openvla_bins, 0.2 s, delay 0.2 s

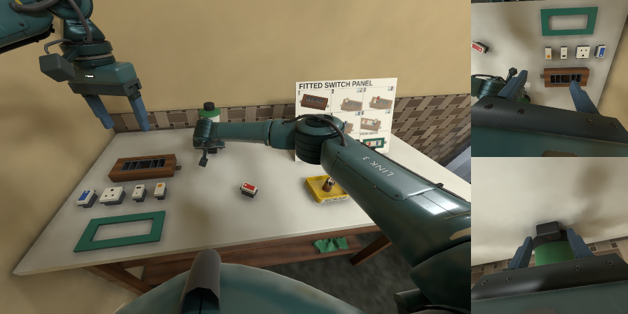R -99 -42 686, -4 16 99, -100 5 -5, 63. L -247 -75 366, 0 75 66, -99 -9 10, 80. Base. Head -9 41. Camera 1251, 0 -75 -66

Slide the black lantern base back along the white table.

149 128 100 120 129 127 168 128 128 128 128 128 128 186 128 128 128 128 128
